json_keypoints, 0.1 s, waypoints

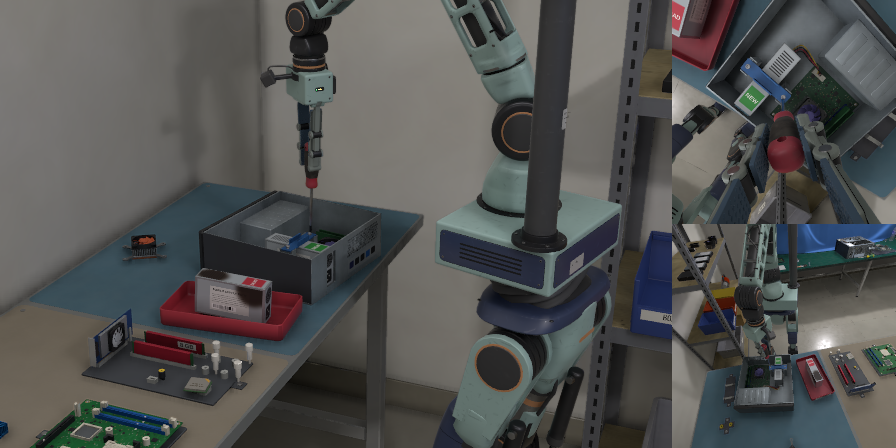R 485 28 262, 0 0 -100, 90 -44 0, 29. Base. Camera -775 1574 945, 56 -73 -38, -79 -61 0
{"arm": {"points": [484.6, 28.1, 381.7, 463.0, 38.4, 261.6, 506.8, 16.7, 261.9]}, "base": [0.0, 0.0, 0.000]}

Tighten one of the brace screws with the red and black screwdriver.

{"arm": {"points": [485.3, 29.7, 382.6, 466.1, 28.5, 262.5, 505.5, 30.3, 262.7]}, "base": [0.2, 0.0, 0.000]}
